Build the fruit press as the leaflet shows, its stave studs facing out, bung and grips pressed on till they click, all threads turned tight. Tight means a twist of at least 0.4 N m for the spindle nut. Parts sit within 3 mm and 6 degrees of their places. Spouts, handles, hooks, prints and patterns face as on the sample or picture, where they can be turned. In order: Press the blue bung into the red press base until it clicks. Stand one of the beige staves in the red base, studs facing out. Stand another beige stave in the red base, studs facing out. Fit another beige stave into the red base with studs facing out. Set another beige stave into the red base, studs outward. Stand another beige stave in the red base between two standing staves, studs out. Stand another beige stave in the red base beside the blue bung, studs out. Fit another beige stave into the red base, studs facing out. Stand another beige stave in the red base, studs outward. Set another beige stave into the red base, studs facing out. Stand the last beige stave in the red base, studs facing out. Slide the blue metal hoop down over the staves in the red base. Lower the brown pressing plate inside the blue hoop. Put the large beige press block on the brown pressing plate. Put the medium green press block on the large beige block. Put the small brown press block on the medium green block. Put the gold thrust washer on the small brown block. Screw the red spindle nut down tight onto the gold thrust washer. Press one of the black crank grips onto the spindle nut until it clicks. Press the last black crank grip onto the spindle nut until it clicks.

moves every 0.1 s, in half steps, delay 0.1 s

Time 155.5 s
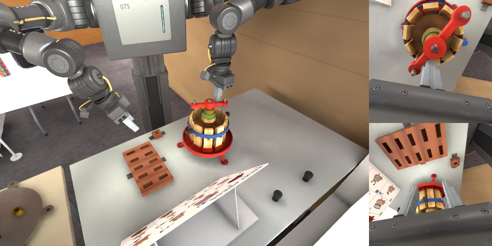C541 R455611383537591520452500588050e371524378 L534608410500600500449500586000e585515432

L469502411
L446500426
L430502455
L427502483
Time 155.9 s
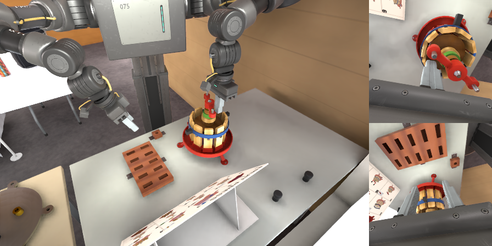C541 R454611383537591520452500588050e371524378 L530608393500600500449500586000e577516424

L435500505
L448500516e468496482
L464500518e478494489
L475500515
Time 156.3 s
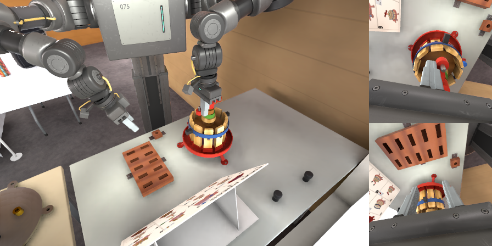C541 R454611383537591520452500588050e372524378 L517609392500600500449500586000e567516418

L479500514
L478500517
L476500517
L476500517
